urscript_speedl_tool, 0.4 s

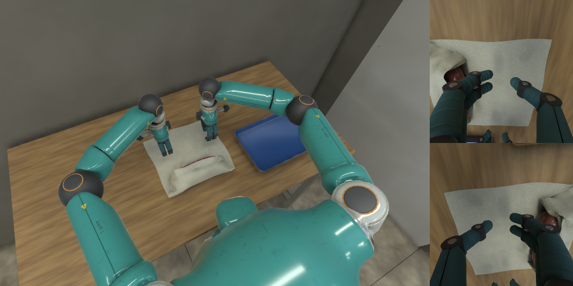R -1 800 561, -2 100 -5, 43 -4 -90, 28, tips 0 -23 145, 12 22 147, -12 22 147. L -164 792 486, 3 100 1, -44 1 90, 29, tips 0 24 145, 12 -22 147, -12 -22 146. Base. Camera 869, 3 84 54, 100 -4 0

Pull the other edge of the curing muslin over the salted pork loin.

speedl(in_tool([0.002, -0.151, 0.066, 0.00, 0.00, 0.00]), a=5) # right
rq_move(199) # right
set_thumb([0.000, 0.000, 0.000]) # right
set_index([0.000, 0.000, 0.000]) # right
set_middle([0.000, 0.000, 0.000]) # right
speedl(in_tool([0.002, 0.153, 0.070, 0.00, -0.01, 0.00]), a=5) # left
rq_move(197) # left
set_thumb([0.000, 0.000, 0.000]) # left
set_index([0.000, 0.000, 0.000]) # left
set_middle([0.000, 0.000, 0.000]) # left
set_base([0.000, 0.000, 0.000])
